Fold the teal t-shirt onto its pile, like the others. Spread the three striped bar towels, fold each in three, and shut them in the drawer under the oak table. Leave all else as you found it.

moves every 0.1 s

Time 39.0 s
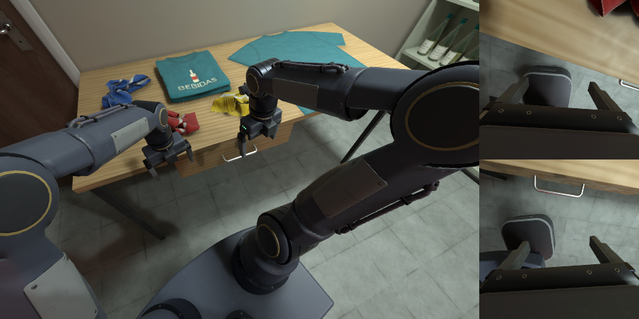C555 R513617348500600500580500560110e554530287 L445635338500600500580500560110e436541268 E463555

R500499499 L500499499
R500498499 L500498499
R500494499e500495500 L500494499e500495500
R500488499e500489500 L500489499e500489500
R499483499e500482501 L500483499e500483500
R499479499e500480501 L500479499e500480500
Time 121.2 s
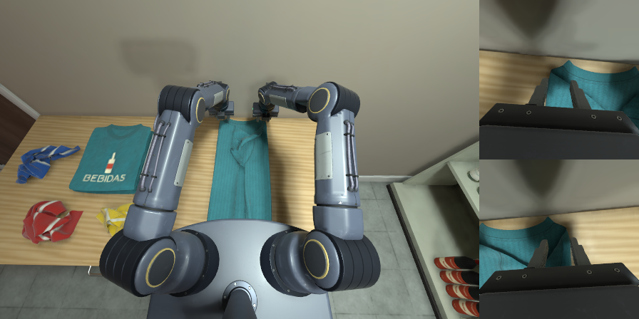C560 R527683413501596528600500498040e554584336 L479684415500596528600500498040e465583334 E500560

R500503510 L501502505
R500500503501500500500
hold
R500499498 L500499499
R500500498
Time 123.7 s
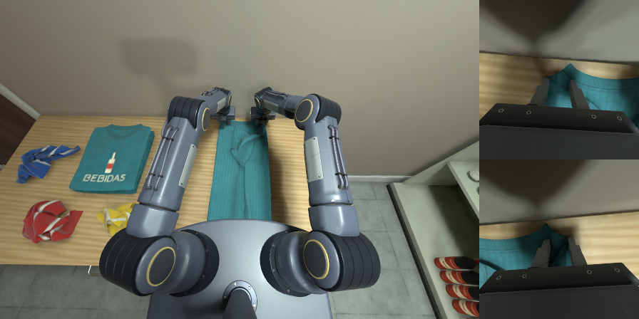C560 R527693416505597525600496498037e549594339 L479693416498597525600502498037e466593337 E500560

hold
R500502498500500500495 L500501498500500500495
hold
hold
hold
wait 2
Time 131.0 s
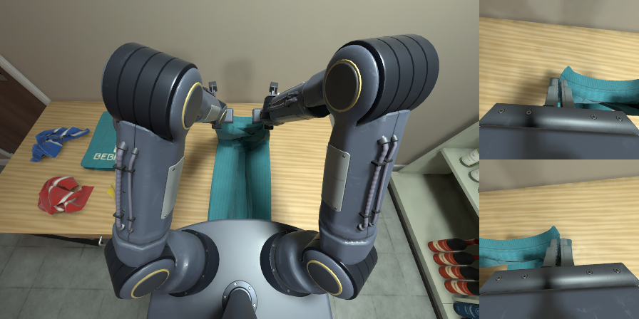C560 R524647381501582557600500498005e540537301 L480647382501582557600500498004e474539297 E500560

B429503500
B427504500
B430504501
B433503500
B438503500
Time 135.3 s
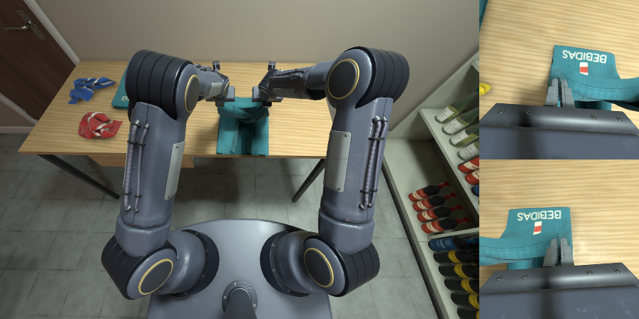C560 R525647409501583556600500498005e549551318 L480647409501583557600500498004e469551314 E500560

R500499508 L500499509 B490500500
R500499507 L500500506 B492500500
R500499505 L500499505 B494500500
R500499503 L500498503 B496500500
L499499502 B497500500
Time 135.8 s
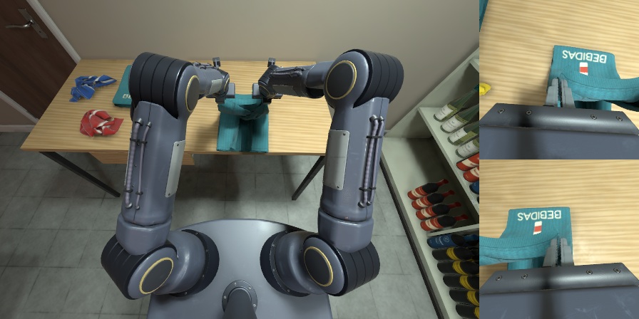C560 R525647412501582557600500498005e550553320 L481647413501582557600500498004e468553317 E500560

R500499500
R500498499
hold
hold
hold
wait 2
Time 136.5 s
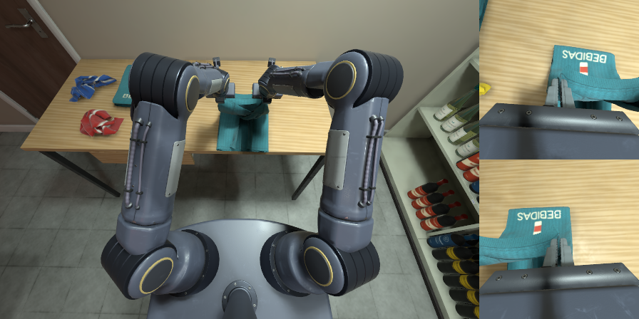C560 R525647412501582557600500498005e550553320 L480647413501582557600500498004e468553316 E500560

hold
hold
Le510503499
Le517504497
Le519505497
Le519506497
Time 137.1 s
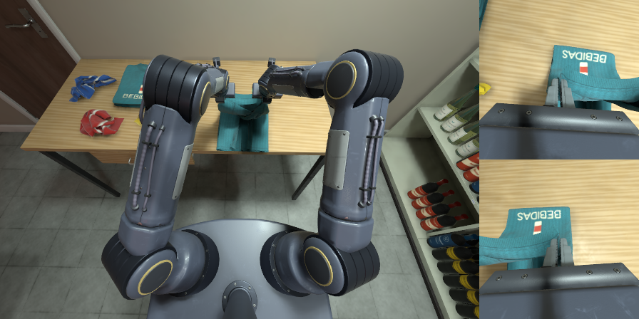C560 R525647412501582557600500498005e550553320 L480647413501582557600500498004e473554315 E500560

Le519506497
Le519507498
Le519508497
Le520510497
Le521511497
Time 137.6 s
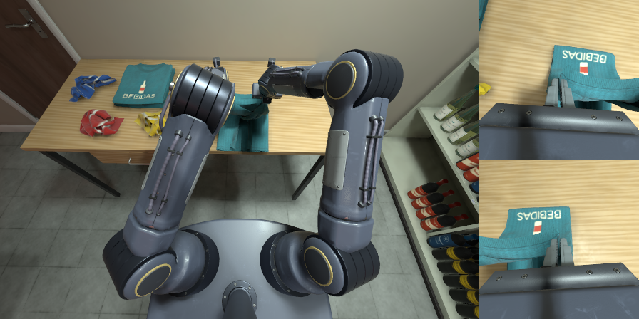C560 R525647412501582557600500498005e550553320 L481647413501583556600500498004e483557313 E500560

Le521512497
Le521514497
R500502497502500500500 L500501497502500500500
R499504494504500500500 L500504494504500500500e505500497
R499507489506500500500 L498507490507500500500e496493497
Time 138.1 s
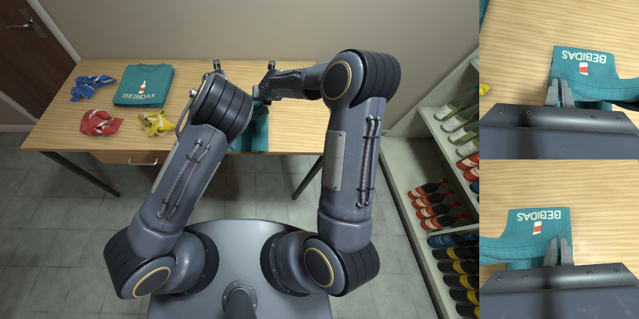C560 R525648411501580559600500498005e548553319 L481648412501580559600500498004e490560311 E500560

R498511486508500500500 L498511486509500499500
R499516484509500499500 L498513486509499499500
R498515485508500499500 L497512487507499500500
R500512487507501500500 L497512488506500500500
R502509488508501500500 L498512487508500500500
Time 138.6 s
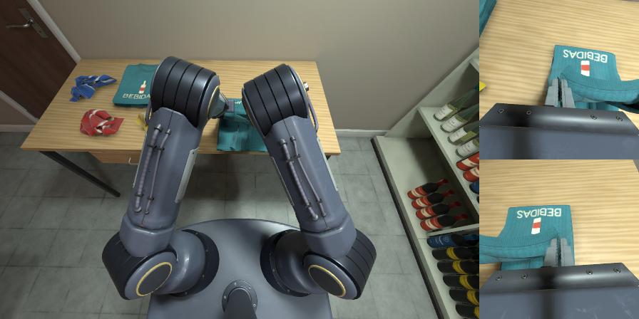C560 R524656405501572570600500498005e513556311 L480655406501571570600500499004e477553313 E500560

R501511487511501500500 L499515485510500500500
R501514486513500500500 L501516484512500500500
R501517485514500499500 L502518483513501500500
R502518485514500499500 L502519484513501500500
R501520484513500500500 L501520484513500499500
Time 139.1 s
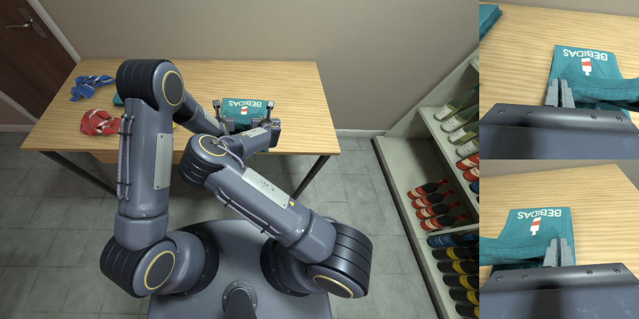C560 R525664397502555584600500498005e481586300 L480664398501555583600501498004e459559323 E500560

R501522484513500500500 L500521484513500499500e497533522
R501522485513501500500e484555483 L500522485513500500500e497537522
R501523486513501500500e492545487 L500523486513500500500e497542522
R501525486512500500500e496539490 L500524485513500500500
R500525486512500500500e499538491 L500524486513500500500
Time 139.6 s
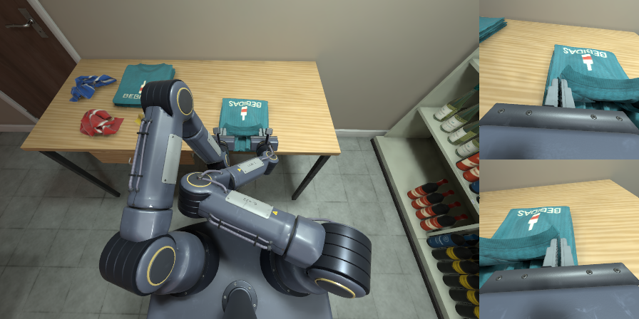C560 R524676390502535594600500498005e473614292 L480676391502535594600500498004e458578334 E500560

R500523487511500500500e501531494 L500522488511500500500
R501520489510500500500e503521500 L500520490510500500500
R501516491508500500500e505511507 L500516491508500500500
R501509494505501500500e505504508 L500509494505500500500
Re503501505 L500504497
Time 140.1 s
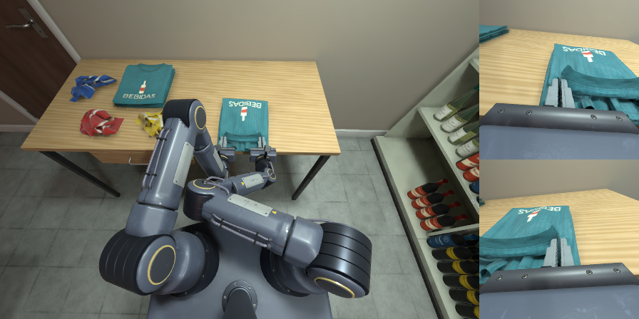C560 R524685386502522598600500498005e474623292 L480685387502522598600500498004e463595338 E500560

R501501499
hold
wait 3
L501499499
hold
hold
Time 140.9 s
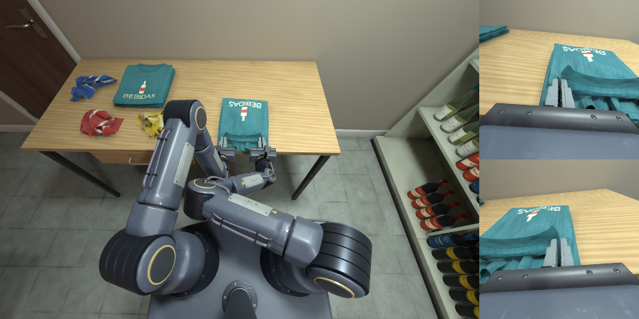C560 R524685386502522598600500498005e474623292 L480685387502522598600500498004e463596338 E500560

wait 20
R501500498502500500500e502502503 L500499499502500500500
R500500498504500500500e504503506 L500499498504500500500
R500500498507500500500e505502509 L500500497507500500500
R500499498508500500500e507502512 L500499496509499500500
R501500497510500500500e508503514 L501500495510500500500
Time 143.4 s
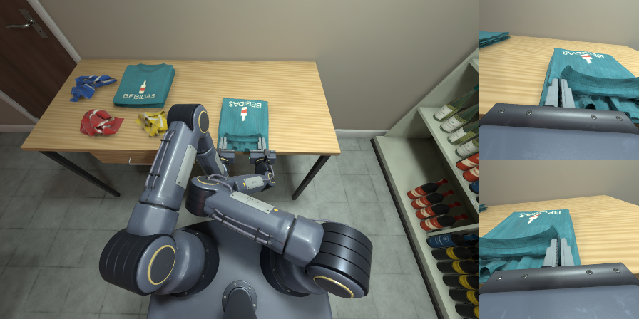C560 R524685386502514599600500498005e476624295 L480685386502514599600500498004e465601339 E500560

R501500497511500500500e511505517 L501500494511500500500
R501500496512500500500e512504519 L500499494512500500500
R501500496512500500500e515506521 L500499494512500499500
R501500496512500500500e516507521 L500499494512500499500
R501500496512500500500e517507521 L500500494512500500500
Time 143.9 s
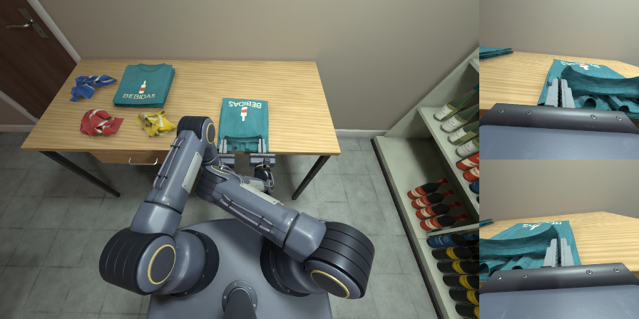C560 R524685384502493600600500498005e482626304 L480685383502494600600500498004e468612338 E500560

R500500496511500499500e518506521 L500500494511500500500
R500500496510500499500e518507519 L500500495510500500500
R500499497508500500500e514506514 L500499496507500500500
R501500498505500500500e511506510 L500499496505500500500
R501500498503500500500e507504506 L500499497503500500500
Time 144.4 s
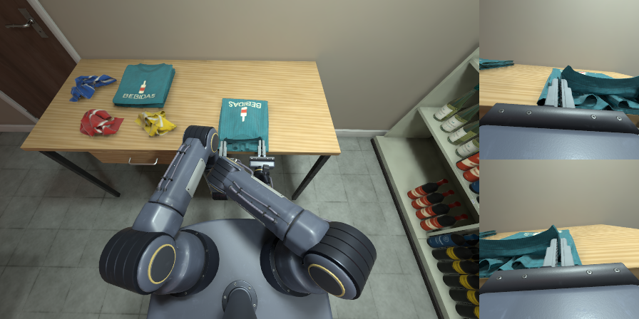C560 R524685383503478598600500497005e489629312 L480685381502479598600500498004e469621337 E500560

R500499499
hold
hold
hold
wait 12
Re503498504 L500499499501500500510
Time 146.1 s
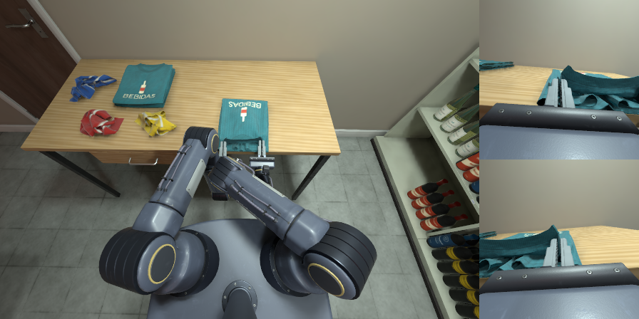C560 R524685383502477597600500498005e490629313 L480685381502478597600500498004e469622337 E500560

R500500498500499500507 L500499498501500500508
R501500497e506497507
R501500497500500500515e507496508 L501499497500499500509
R500500497e508496509 L501500497
R500499497500500500518e506496507 L501500496500500500510
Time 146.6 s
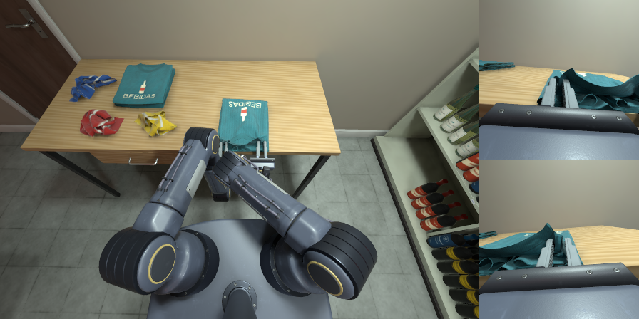C560 R524685382502477597600500498024e493627316 L480685380502477597600500498017e470622336 E500560

R500499497 L500499497
hold
L500499499
hold
hold
L500499499
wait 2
R500499495499500500500 L500499496498500500500
R500500490497500500500 L500499490497500500500
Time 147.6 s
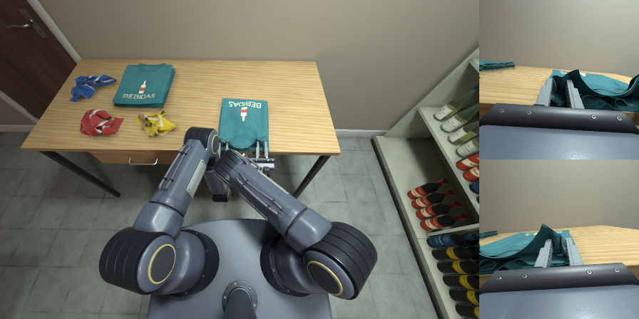C560 R524685381502478597600500498024e493626316 L480685379502478597600500498024e470622336 E500560

R500499483494500500500 L500499483494500500500e495495502
R501499477492500501500 L500500477492500500500e493492503
R502498475490500500500 L498498477490500500500e489489504
R502498476488500500503 L497497479488500500503e486484505
R503497481487500500500 L495496486487500501500
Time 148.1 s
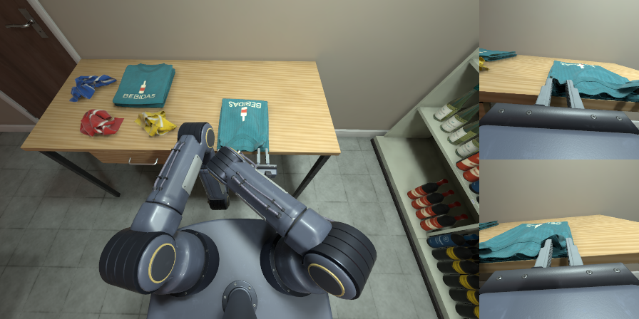C560 R525685370502493600600500498024e489619315 L479685369502493600600500498024e465617338 E500560

R503495487486500501506 L495496492486500501506
R504493491485500501500 L494494496485500500500
R504491492484500500503 L493491496484500500509
R506489493484500500500 L493489496484500500500
R507487494484500500503 L493487496484500501503
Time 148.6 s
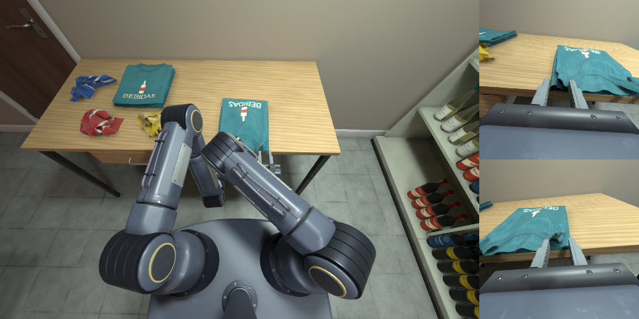C560 R527681365502520598600500498034e489601315 L476681367502521598600500498034e459599339 E500560

R509484495484500500500 L493484496484500501500
R510483495484500500500 L494483496484500500500
R511481496485501501500 L494481496485500500500
R510482497486501501503 L494482496486500500503
R509484499488500500500 L495484497488500501500
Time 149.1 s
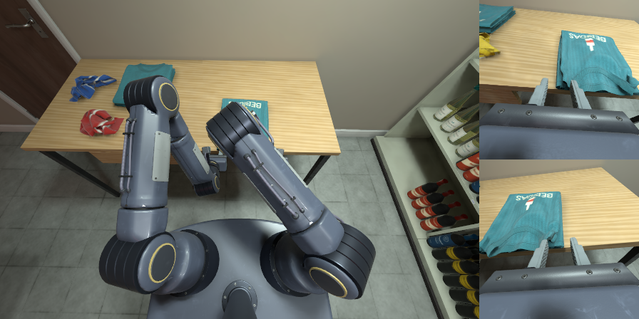C560 R532673363502546589600500498040e497575314 L473673365502546589600500498040e449574333 E500560

R508487499491500500500 L497487498491500501500
R505492499495500500500 L499492498495500500500
R503496499
L499499499
hold
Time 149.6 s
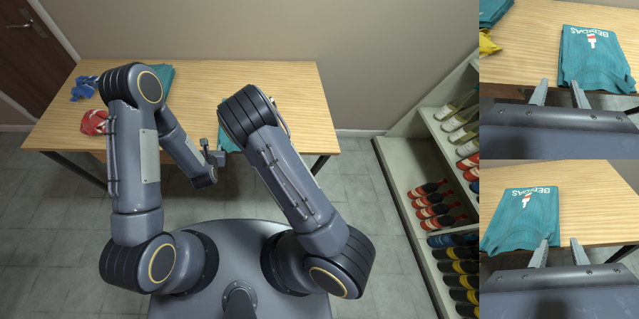C560 R534669363502554584600500498040e502566312 L472669365502554584600500498040e446565328 E500560

L500499499
R499497498498500500500 L499497500498499500500
R499494496496500500504 L496494503496499500504
R497490494493500500500 L492490507493500500500
R495487491490500500508e513467480 L488487509489500500508
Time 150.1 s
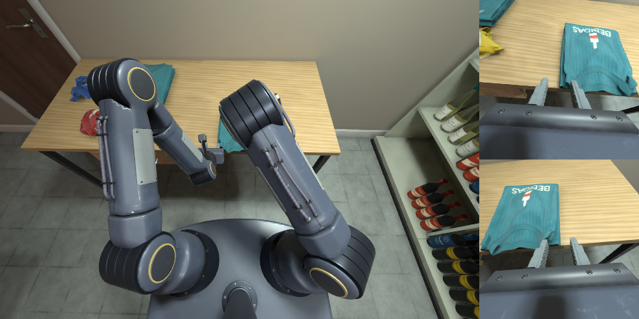C560 R533668362502558581600500498040e504560309 L470668366501558581600500498044e443560325 E500560

R493484489487499501500e518460473 L485484512486499500500
R491483486485499500503e523458469 L484483512485499501503
R488483485484500500500e525461467 L483483512484500501500
R485484485483500500503e523466468 L484484510483500500503
R486487487485499500500e518476475 L487488507485499500500
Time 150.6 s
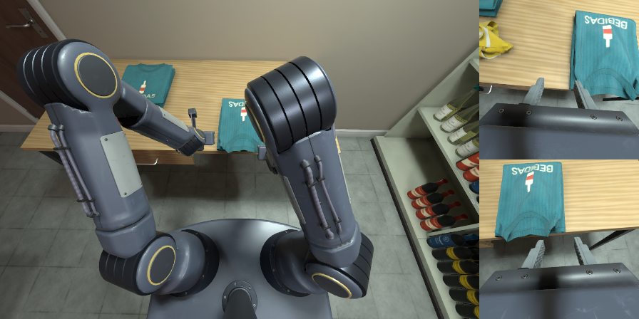C560 R528659356501577563600500499054e515541294 L461660373500578563600501499054e440543309 E500560

R490492490489499500500e512486484 L493492504489500500500
R492495492492500500500e509491489 L495497502491500499500
R492495492493500500500e508493492 L495501500491499499500
R490494491492500500504 L495495503493499500504e576506492
R486494489489500501500 L494488506492500500500e583516491
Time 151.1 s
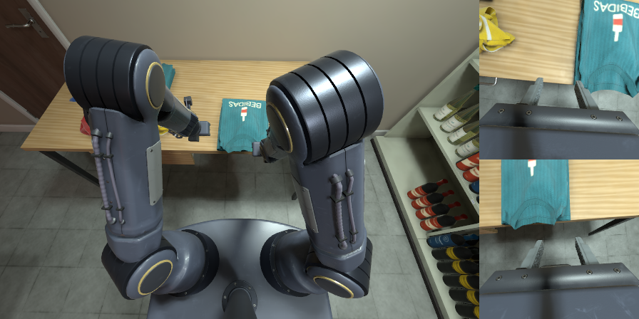C560 R523656352501587550600499500058e520535287 L458658374501587549600499500058e464540304 E500560

R483494487487500501500 L491487504489500500500e564521496
R487496490491500500500 L492493500490499501500e523510501
Le487496503
Le472490503
Le472491502
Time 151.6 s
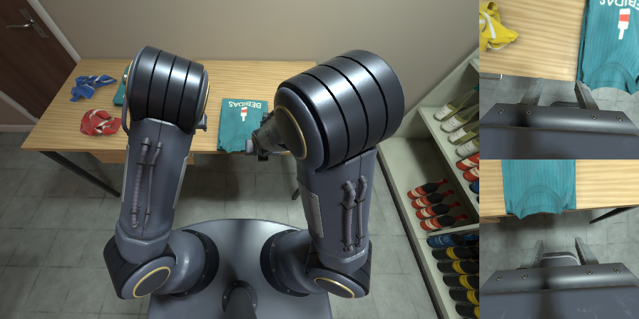C560 R518655348500592539600500500058e521534285 L455655376500592538600500500058e474543303 E500560

Le473493502
Le476495502
Le478496502
Le479497502
Le481498502
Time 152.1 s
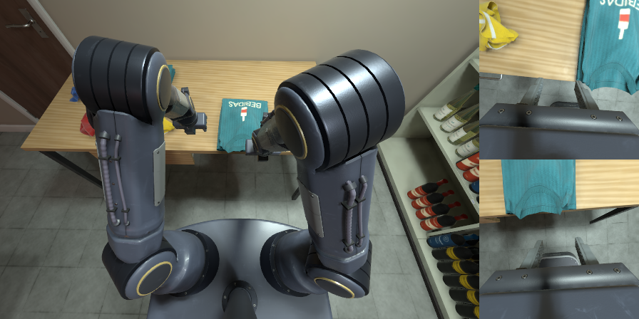C560 R518655348500592539600500500058e522534285 L455655376500592538600500500058e462540304 E500560

Le482498502
Le482499502
R500499499499500500503 L500499499500500500503e483500502
R493499494495499500500 L497499498495500500500e485501503
R483499488490499500500 L495498497490500500500
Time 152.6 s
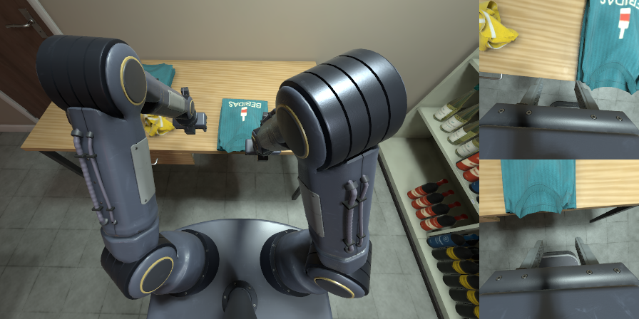C560 R517655348500593536600500500061e522533285 L455654376500593536600500501058e453539304 E500560

R476499485490500500500 L493499497489500500500
R472499485492500500500 L493500496492500500500
R470500485494500500500 L493500495494500500500
R467500484494500501500 L494500495494500500500
R464501483494500500500 L494500496494500500500
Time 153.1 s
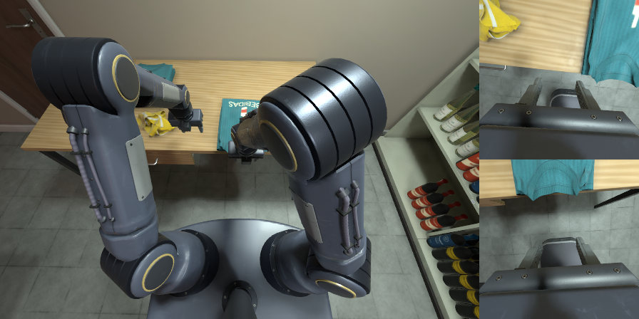C560 R502655340500597523600500500061e517535282 L451654374500597522600500501061e450541307 E500560

R461502483494500500500 L494501496495500500500
R459502483494500500500 L494502496495500500500
R457503483494500501500 L496503496494500500500
R454504482495500501500 L496504496494500500500
R451505482495500500500 L496505496494500500500
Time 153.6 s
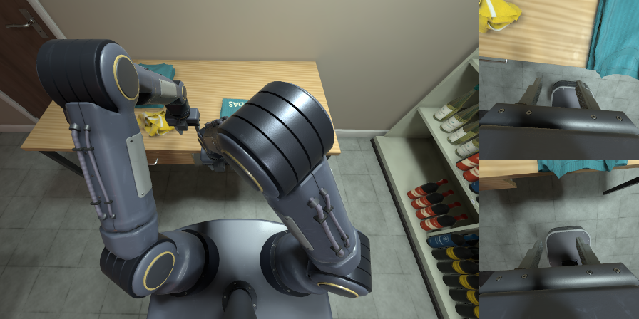C560 R480656332500599513600500500061e506539279 L448656372500599512600500501061e448543309 E500560

R449506481494500500500 L496506496495500500500
R448507481494500501500 L497507496495500500500
R451508482495500501500 L498507496495500500500
R453508484495500501500 L499508495495500500500
R461507486496500500500 L499507496496500500500
